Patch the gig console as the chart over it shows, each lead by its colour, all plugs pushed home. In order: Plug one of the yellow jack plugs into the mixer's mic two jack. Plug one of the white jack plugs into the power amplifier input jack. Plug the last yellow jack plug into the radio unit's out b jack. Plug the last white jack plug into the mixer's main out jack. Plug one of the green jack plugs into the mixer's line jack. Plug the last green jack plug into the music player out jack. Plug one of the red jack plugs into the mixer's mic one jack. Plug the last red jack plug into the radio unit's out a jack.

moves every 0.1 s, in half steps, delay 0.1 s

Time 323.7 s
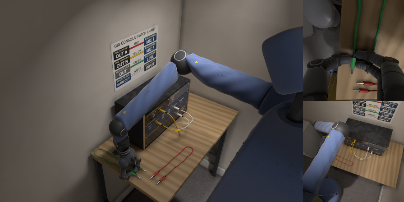C535 R476773463515599501551491586009t500483658i515513660m485516660e540626507

Rt500501499i500498499m500497499
Rt500509495i500493496m500490495
Rt500516491i500488493m500485492
Rt500517490i500487493m500485492
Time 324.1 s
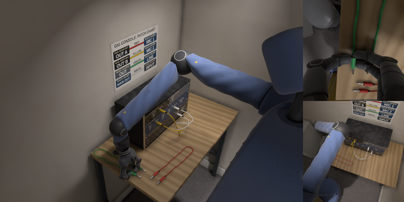C535 R476773463515599502551491586007t500484657i515511659m485515659e540626507

Rt500516491
hold
R501496498i500486494m500485493
R503476499i500486493
R506450500503504503500e512464509
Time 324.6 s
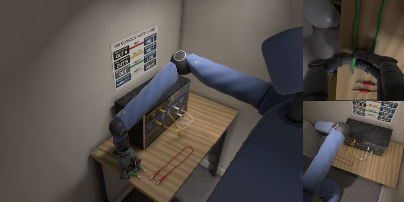C535 R476773463516599502551491586004t500486657i515511659m485514659e540626507

R519420507508516514500t500517490i500485492m500484492e539440532
R535398515512528526500
R551388523514540537500
R560386529515548546500
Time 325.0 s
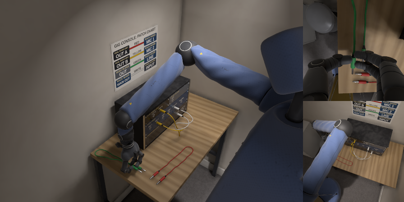C535 R480759465506600505560492579004t500486658i515510659m485514660e548615514

R564388530514552550500
R565390532510554553500e617438558
R567396538503556555500e623448554
R571404543500556553500e619456546
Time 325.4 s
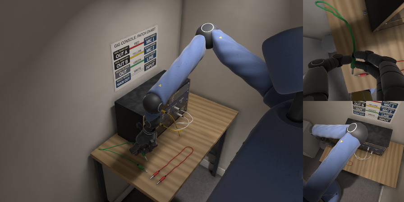C535 R492736472475595518584512553004t500486658i515510660m485514660e572600528

R578416554495558549500e621466543
R581426562492560546500
R584438572487560540500
R586448579485558535500t500518489m500483491e631488532
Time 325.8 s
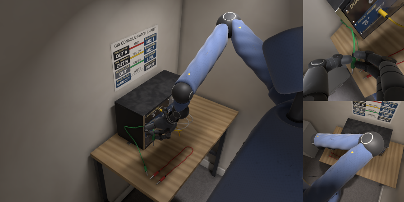C535 R507717484453583530588545514004t500486658i515510660m485513660e597591537

R586462585483558530500e633492526
R587472588482558525500e633498521
R586482590482558521500e630506516
R585486593482558519500e630510512
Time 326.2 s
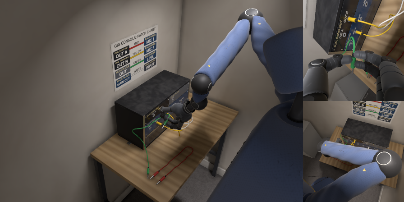C535 R525709502449576540573563473004t500486658i515510660m485513661e625589543

R582496594478560520500e632518506
R578500595475564521500e629522503
R571508590470566519500e616530498
R559516582465568519500e604528496
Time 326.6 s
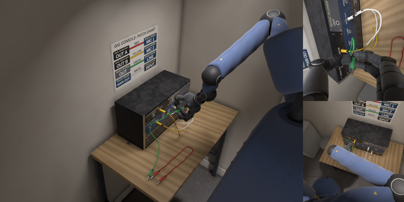C535 R543708522457577548543564436004t500486658i515510660m485513661e652591544

R541526567460568517500
R525532554457566514500
R507542539454564509500
R491548529452562503500e490526509
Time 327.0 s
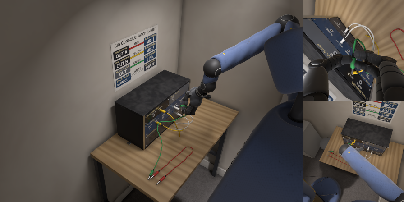C535 R553715538471587540492540409004t500486658i515510660m485513661e667598544

R482556521449562498500e465526513
R475560521452562497500e454536515
R473568520460556494500e449544517
R473570520469544493500e447548517
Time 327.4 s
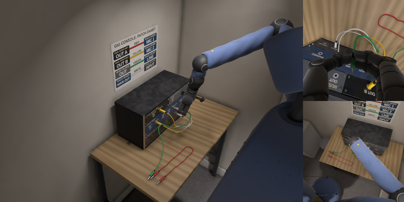C535 R550726542484597520456511411004t500486658i515510660m485513661e661602546

R477562517482524496500e459542513
R483546511e476532508
R490524503
R496504499502500501500
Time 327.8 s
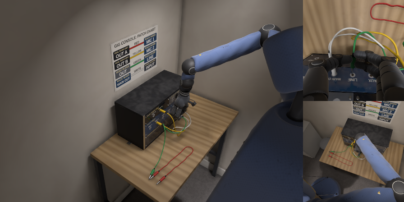C535 R546739546491599507438500421004t500486658i515510660m485513661e652610549

hold
hold
hold
hold
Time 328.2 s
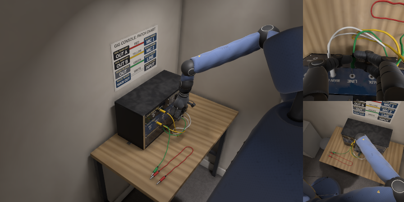C535 R545740546491599508438501421004t500486658i515510660m485513661e651611549

R496500500
R493502502498498499500
R490500503
R490498505
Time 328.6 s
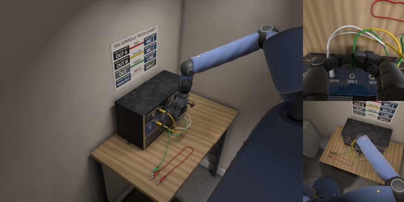C535 R544741547491599507439500421004t500486658i515510660m485513661e650611549

R490496505
R492498504
R492496504
R490496505
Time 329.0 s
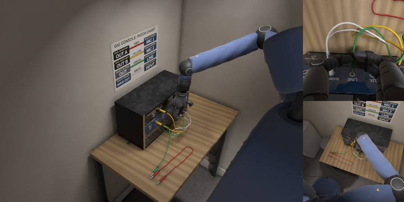C535 R542741548491599507439500421004t500486658i515510660m485513661e648611549

R487496506500500500500
R490498505
R492498504t500516490i500487493m500485492
R489496507t500515491i500488494m500487493
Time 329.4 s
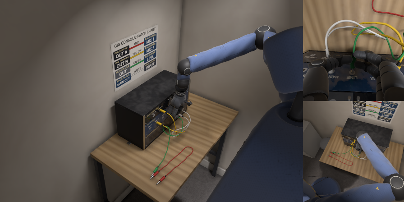C535 R541741550491599507439500421003t500486659i515510660m485513661e647612549

R486498508t500516490i500487493m500485492
R486498510t500518488i500485492m500484491
R486498510t500519487i500485491m500483490
R483496511
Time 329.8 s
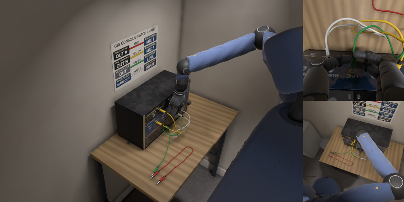C535 R539741551491599507439500421003t500486659i515510660m485513661e645612549

R484498509
R481498512
R478496513
R477496515
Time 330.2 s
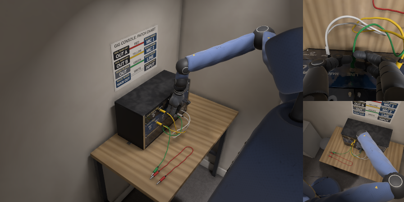C535 R538741552491599507439500421004t500485659i515510660m485513661e644612549

R475494514
R481494510501500503500
hold
hold
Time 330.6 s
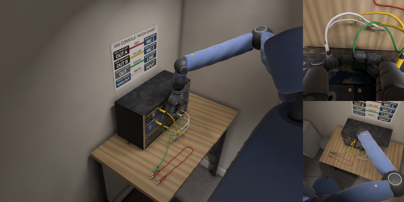C535 R536740553491599506439499421004t500485659i515510660m485513661e643612549

R485496507502500501500
R487496506t500518488i500486492m500484490
R490494503t500509494i500495496m500492495
R494494500t500497499i500507499m500504498
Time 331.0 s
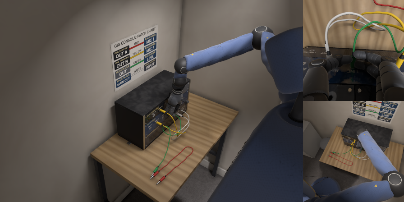C535 R536740553491599507439500421004t500485659i515510660m485513661e642612549

R496494499t500490501i500512500m500509499
Rt500489501i500513501m500510499
R497494497t500492501i500513503m500508501
Rt500498499i500505501m500503500
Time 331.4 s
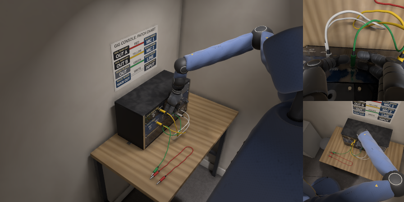C535 R536740553490599507439500421022t500476659i515521659m485521660e643612549

Ri500501501m500501501
Rt500501500i500498500
hold
Ri500499500
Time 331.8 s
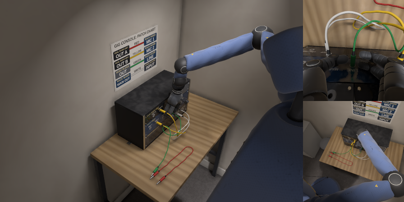C535 R536740553490599507439500421025t500476658i515523660m485523660e643612549

R501498496
hold
hold
hold
R507474492
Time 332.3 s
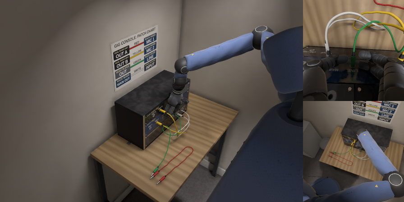C535 R536740553490599507439500421024t500476659i515523660m485523660e644612549

R517448483502498501500
R529418474513490505500e553458490
R538404467526480510500e572448484
R539402463542468513500e582452481
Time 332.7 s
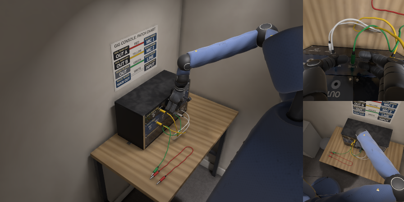C535 R540731551488599510441502419024t500476659i515523660m485523660e650607548

R534416459556458516500e579470482
R521434444560450511500e552478487
R505448423556446504500e505482493
R482464399541444492500e456472499
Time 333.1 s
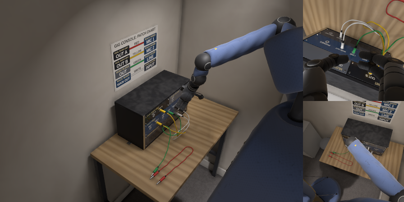C535 R546713543471588539464527411024t500476659i515523660m485523660e664598544

R465480381525446484500e415468500
R455494373512452479500e396466500
R451504373502456477500e393472496
R450514377494456476500e400490495
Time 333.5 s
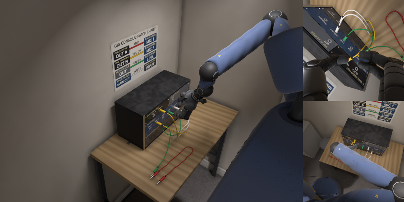C535 R541708520462581544502548412024t500476659i515523660m485523660e648590544

R446526380490456475500e403504498
R444542387487454472500e404522501
R440558397483452470500e408536500
R439576411481452470500e417556506
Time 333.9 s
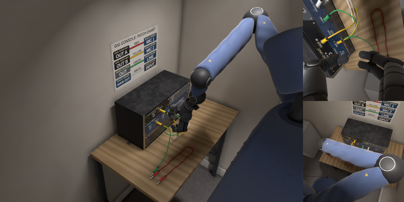C535 R530714496466590528537540416024t500476659i515523660m485523660e624588542

R442592425479452471500e421574505
R444604439476454472500e426586505
R447610448476456474500e427592501
R456604458478462479500e437590498
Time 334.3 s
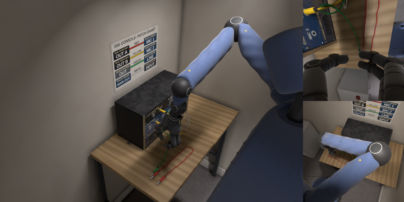C535 R517735478483598503573515433024t500476659i515523660m485523660e599605541

R465594468480470484500e448582496
R478574479486482491500e468564499
R491556490
R500530496
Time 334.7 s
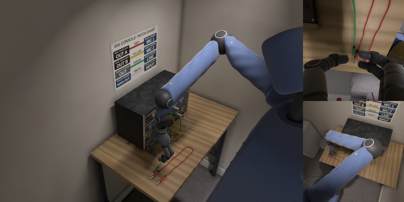C535 R511754472494599490585499447024t500476659i515523660m485523660e590618540

hold
hold
hold
hold
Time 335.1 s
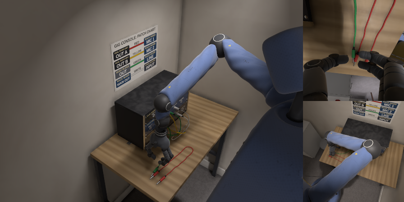C535 R511756472494599490585500447024t500476659i515523660m485523660e590619541

hold
R496498499
hold
R499498497
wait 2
R500510504505498498500
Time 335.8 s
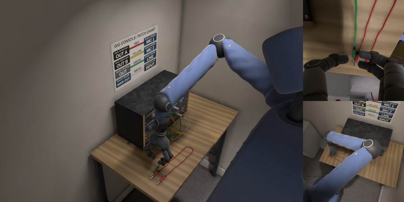C535 R511756472494599490585500447024t500476659i515523660m485523660e590620541

R503524510510498497500
R503542510510498495500
R505554508510500497500
R504554506e481534493
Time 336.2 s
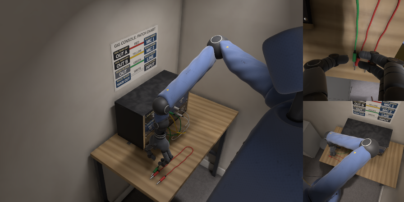C535 R512761474496600494586501448024t500476659i515523660m485523660e587622539

R502546501
R501534498
R499522497
R493510502
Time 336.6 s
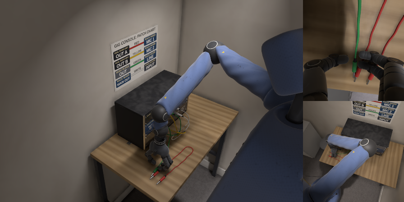C535 R512772475496600496585501448024t500476659i515523660m485523660e584628538

R488504504
R480504508500498500500
R475502510497496501500
R469502508497494503500m500498501
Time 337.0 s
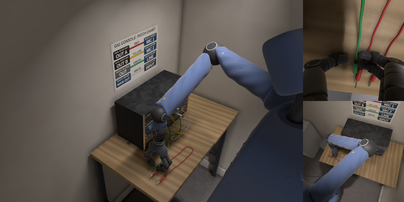C535 R510773476497600496586501449025t500476659i515523660m485524660e583629538

R468502505497492503500
R468502501497490503500
R466502500498490506500
R467502498498490506500m500497500
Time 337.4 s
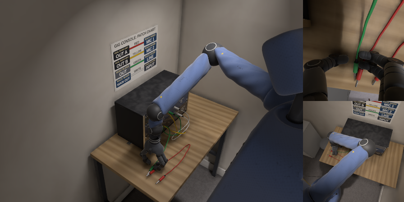C535 R503773478496600492589500455025t500476659i515523660m485524660e582630538

R472500496497492503500i500499500m500497500
R481500495497494501500
R489500496499494502500
R495498496
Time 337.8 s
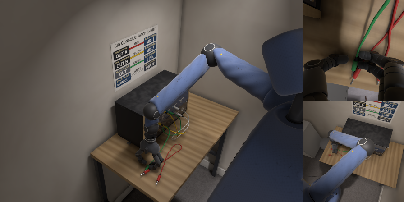C535 R498773478495599489591501460023t500476659i515522660m485521660e580630537

hold
hold
Ri500501500
R500500496m500501500
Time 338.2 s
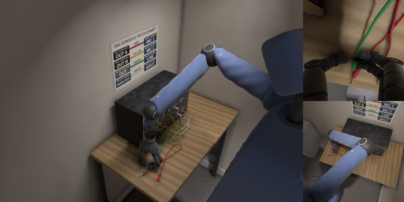C535 R498773478494599489592501461023t500476659i515522660m485521660e580630537

R499500491501504498500
R501500485501508498500t500504500i500496501m500496500
R500500483501508498500t500505500
R500500483501508498500t500505500i500496501m500496501
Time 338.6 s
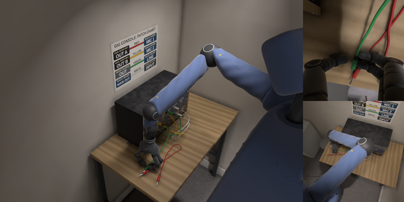C535 R498773476495599489590500457017t500479659i515519660m485519660e579631536

R500502487501506498500t500504500i500495501m500496501
R503504491t500503500i500495501m500496501
Rt500503500i500496501m500496501
Rt500499500i500500501m500496501
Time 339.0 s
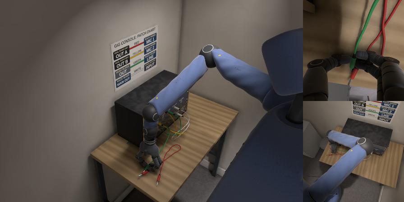C535 R499773474495599490589499455009t500482659i515514660m485514659e578632536

Rt500503498i500498499m500498499
Rt500511493i500492496m500492496
Rt500517489i500487493m500487493
Rt500518489i500485493m500486493
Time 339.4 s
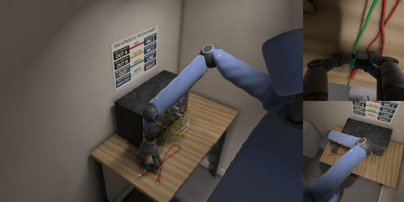C535 R499773474496599490589499455007t500484658i515513659m485513659e579632536

hold
hold
Rm500486493
hold
R497496497
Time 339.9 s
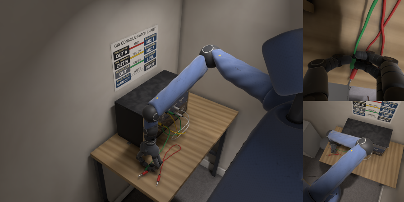C535 R499773474496599490589499455005t500485658i515513659m485512659e578632536

R497488497
R499474497
R500460500
R502454501
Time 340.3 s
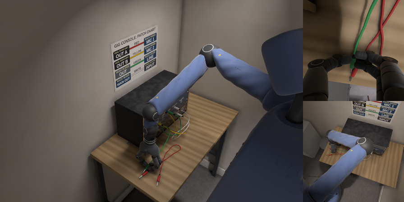C535 R499771474495599490589500455005t500485658i515512659m485512659e579630536

R504454501
R503466503
hold
R499496497
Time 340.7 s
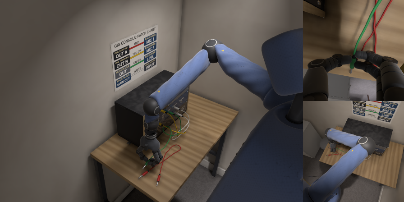C535 R499762475495599490589500455005t500485658i515512659m485512659e581625537

hold
R499498497
R501496496
R511480493502502501500e509484503
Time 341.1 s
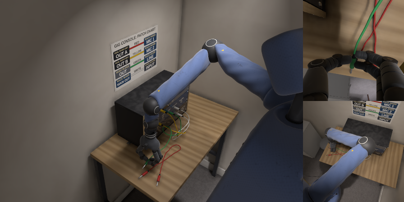C535 R499762475495599490589500455005t500485658i515512659m485512659e581625537

R524458492503506503500e521468506
R540430502510514508500
R550412514516524514500
R559400526520530520500
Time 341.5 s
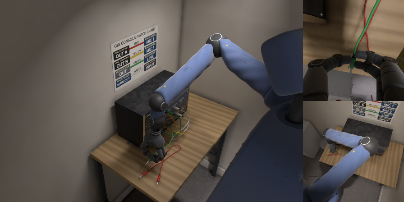C535 R507750476488599497584508446005t500485658i515512659m485512659e590614540

R562400529519532524500e587432517
R560400535518536526500e589430514
R562402540516538525500t500518489i500485492m500485492e587432507
R564410547514540525500e593440507
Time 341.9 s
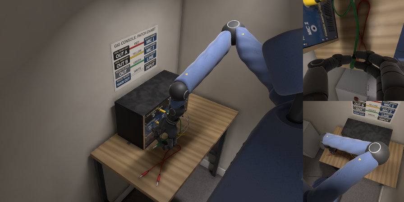C535 R517731483473595513567528431005t500485658i515512659m485512659e604603542

R568418557511540523500e601448503
R571430567507544522500
R572440576504546518500
R571454584500548517500e619484501
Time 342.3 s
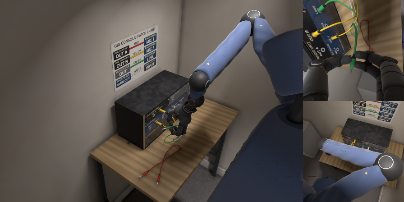C535 R532715496463589528538542417005t500485658i515512659m485512659e625591543

R569464591499548515500
R567476595493550512500
R566486599488552510500e637524499
R559500605478552509500e635532492
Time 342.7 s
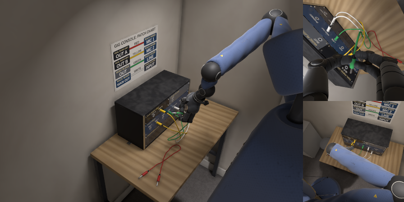C535 R546709516466586537502540408005t500485658i515512659m485512659e650590543

R551512609470554506500
R539528608460554500500
R523542605455554496500
R499546594458546493500e503536510
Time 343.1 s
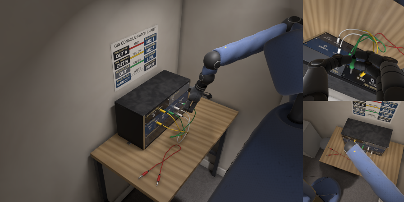C535 R556713539476594526466517408005t500485658i515512659m485512659e673598542

R480542578468534495500e467528513
R465528549482518496500e457516514
R461514524e462510511
R475504505e476506506
